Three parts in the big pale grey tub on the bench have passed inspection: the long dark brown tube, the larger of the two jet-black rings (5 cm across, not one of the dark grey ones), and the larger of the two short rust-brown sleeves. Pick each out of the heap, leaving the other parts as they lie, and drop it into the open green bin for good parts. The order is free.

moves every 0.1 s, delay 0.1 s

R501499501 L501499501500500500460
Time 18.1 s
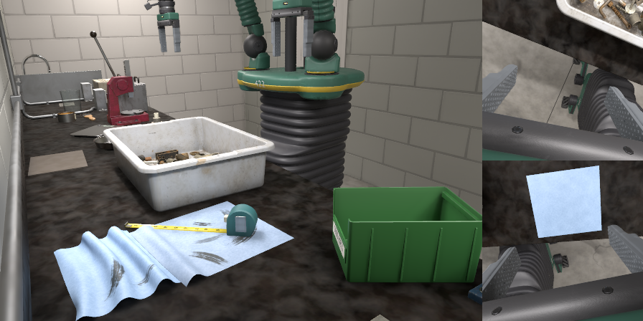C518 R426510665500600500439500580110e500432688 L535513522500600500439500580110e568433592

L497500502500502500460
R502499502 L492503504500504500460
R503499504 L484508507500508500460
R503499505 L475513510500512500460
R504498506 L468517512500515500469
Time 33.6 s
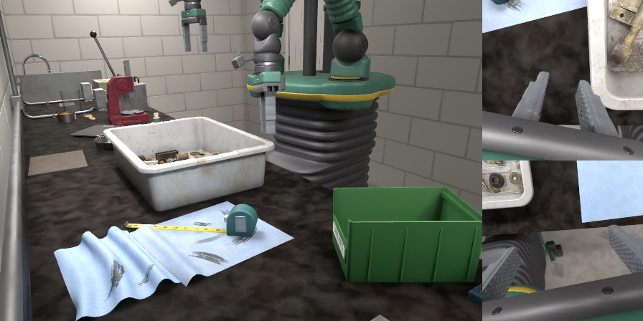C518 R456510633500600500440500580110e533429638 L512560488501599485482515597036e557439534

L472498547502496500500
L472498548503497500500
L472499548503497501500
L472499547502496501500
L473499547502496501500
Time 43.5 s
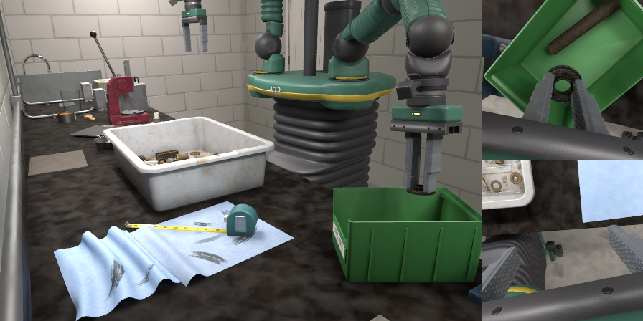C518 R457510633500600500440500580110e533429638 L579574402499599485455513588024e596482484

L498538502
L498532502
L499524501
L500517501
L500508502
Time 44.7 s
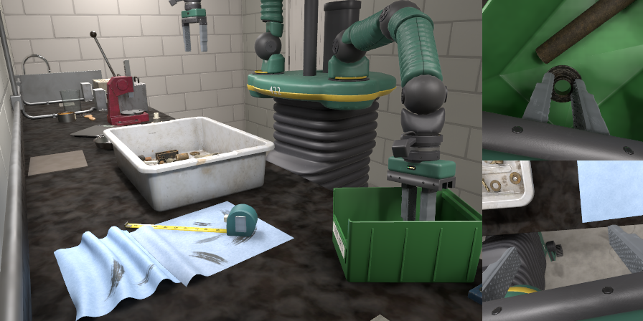C518 R456510633500600500440500580110e533429638 L578594402499599484455513588024e594492481

hold
hold
hold
L500497502500500500512
hold
hold
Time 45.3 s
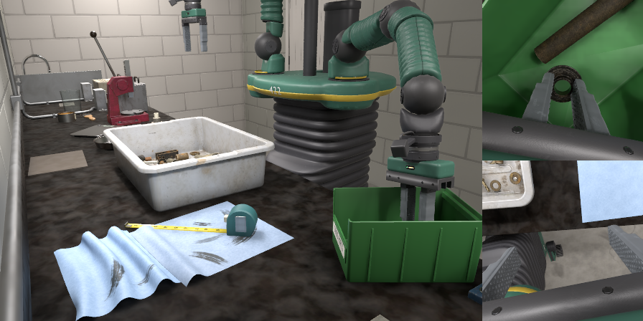C518 R456510633500600500440500580110e533429638 L578594402499599484455513588036e594491481

hold
hold
hold
Le505505499
hold
Le509507499
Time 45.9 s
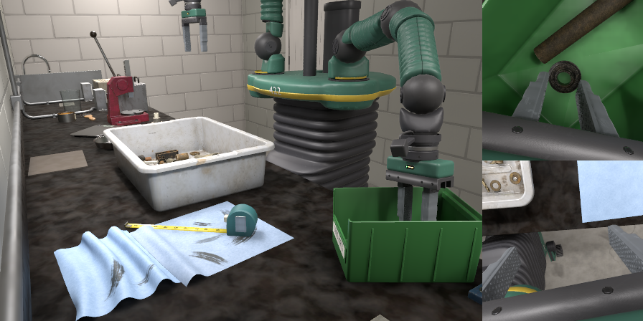C518 R456510633500600500440500580110e533429638 L578594402499599485455513588036e596492481

L500494501
L501486501
L500473501
L500461502
L499450503
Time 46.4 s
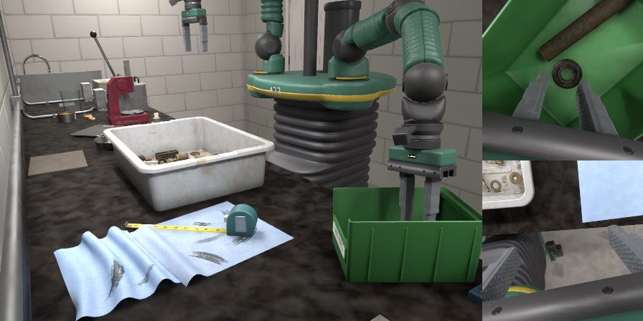C518 R456510633500600500440500580110e533429638 L578584402499599484455514588036e598487483

L498445505
L491448513
L481458525501500500500
L472471535
L466483542502500500500
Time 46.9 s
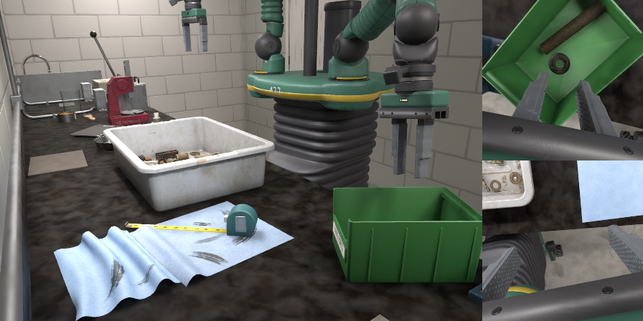C518 R457510633500600500440500580110e533429638 L571561411499599484455514588036e597467491

L464492545
L463497546502500501500
L463499546502500501500
L463499545502500500500e487483514
L464499545502500500500
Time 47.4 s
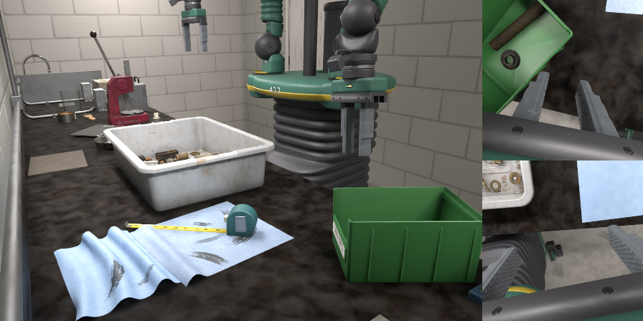C518 R456510633500600500440500580110e533429638 L552559435499599486455512588036e591453501

L464499545
L464499546502500500500
L464498546
L464498545
L464498545502500500500
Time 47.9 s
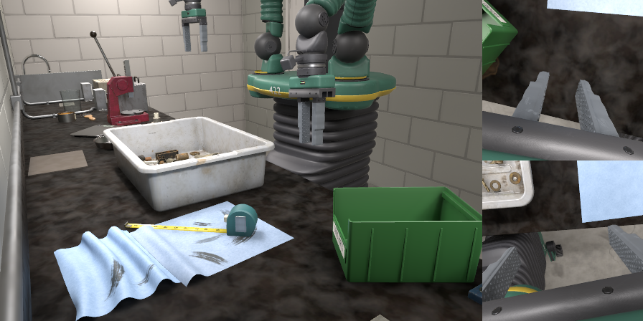C518 R456510633500600500440500580110e533429638 L533559459500599488454510588036e581446510

L464499545e484495509
L464499544502500501500
L465499544
L465498545502500500500
L464498545
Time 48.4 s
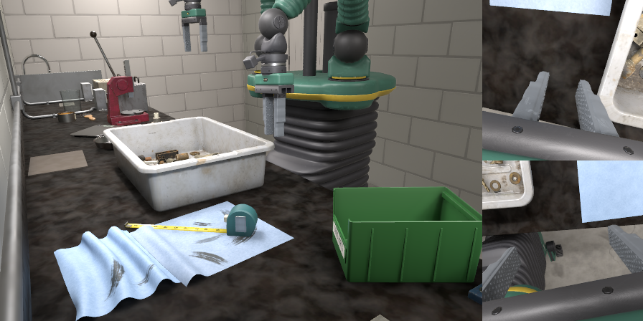C518 R456510633500600500440500580110e533429638 L514559483500600491454508589036e571444515

L464499545
L465499544501500500500
L465498544502500501500e479506504
L465498544502500501500
L466499544
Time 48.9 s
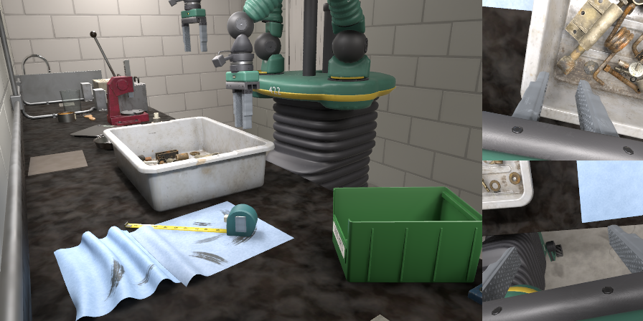C518 R456510633500600500440500580110e533429638 L495559507500600493454506589036e558445520

L465499544501500500500
L465499544502500500500
L465498544
L465498543501500501500
L465499544501500501500e471517511
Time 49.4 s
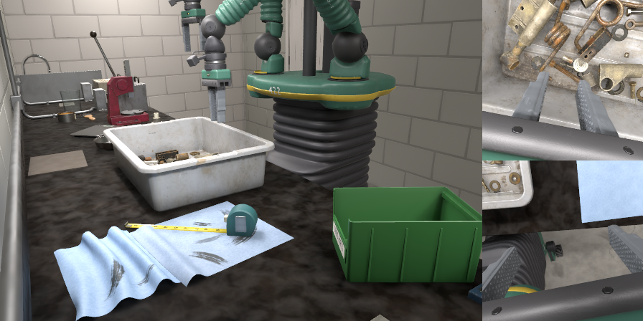C518 R456510633500600500440500580110e533429638 L476559531501600495454505589036e543451527

L465499544502500501500
L465499543
L466499543
L466502543501500501500
L466506543
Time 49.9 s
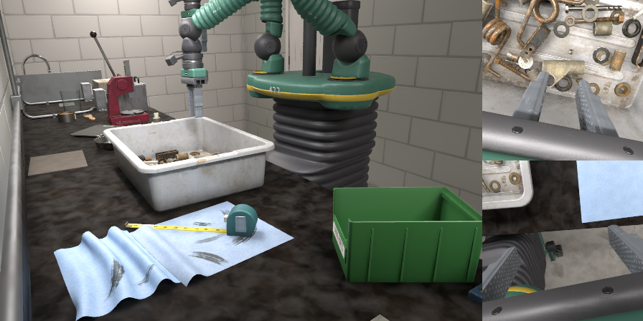C518 R456510633500600500440500580110e533429638 L457560554501600497454503589036e527463537

L468514541502500501500
L471524537
L477533529501500501500
L485540518501500501500e483539512
L493538508e490533500
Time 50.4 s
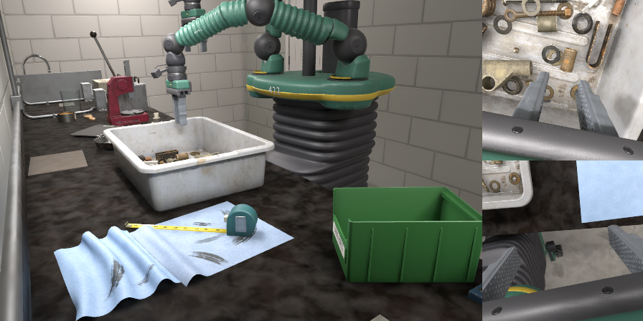C518 R456510634500600500440500580110e534429638 L444575573501600499453502588036e514483550

L499528501501500501500e494523496
L501516498
hold
L502500500
hold
